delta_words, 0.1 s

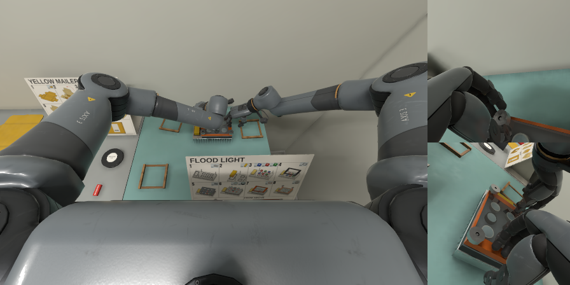R 111 611 435, -2 100 2, -99 -2 16, 32, tips 17 23 123, 26 71 125, 6 71 124, -13 40 67. L -54 608 482, -5 100 5, 70 7 -71, 21, tips 17 -28 124, 25 -66 125, 6 -66 124, -13 -40 66. Base. Head 0 62. Camera 694, 0 88 47, 100 0 0

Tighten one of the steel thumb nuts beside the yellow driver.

R right 1 down 11 tipright 1 open 6i501512501m500500500r500500500 L down 2 away 2 tipaway 0 close 18t502477492i499511497m500510496r500500497 E500500
